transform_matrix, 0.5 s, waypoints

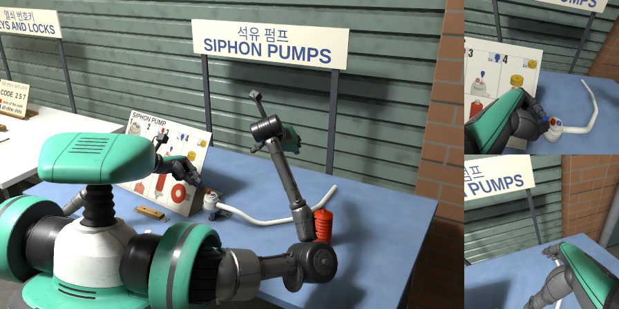R 591 -251 259, 50 50 -71, 70 -71 -1, 96, tips 15 -12 123, 21 106 124, 4 106 125, -13 107 122, -28 104 102. L 547 -25 131, 5 -69 -72, -100 -7 0, 1, tips 15 -35 125, 16 -59 126, 7 -44 68, -10 -41 60, -22 -40 54. Base. Camera -511 -525 786, 85 30 -44, 32 -95 -4
right matrix: 0.507 0.704 0.497 0.591 0.495 -0.710 0.501 -0.251 0.706 -0.008 -0.709 0.259; gripper: 0.096; thumb: 0.015 -0.012 0.123; index: 0.021 0.106 0.124; middle: 0.004 0.106 0.125; ring: -0.013 0.107 0.122; little: -0.028 0.104 0.102
left matrix: 0.046 -0.998 0.050 0.547 -0.716 -0.068 -0.694 -0.025 0.696 -0.004 -0.718 0.131; gripper: 0.001; thumb: 0.015 -0.035 0.125; index: 0.016 -0.059 0.126; middle: 0.007 -0.044 0.068; ring: -0.010 -0.041 0.060; little: -0.022 -0.040 0.054
base: 0.000 0.000 0.000

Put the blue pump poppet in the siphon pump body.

right matrix: 0.507 0.704 0.497 0.591 0.496 -0.710 0.501 -0.251 0.705 -0.007 -0.709 0.259
left matrix: 0.046 -0.998 0.050 0.547 -0.716 -0.068 -0.694 -0.062 0.696 -0.004 -0.718 0.128; thumb: 0.016 -0.040 0.123; index: 0.017 -0.055 0.124; middle: 0.007 -0.044 0.067; little: -0.021 -0.040 0.054
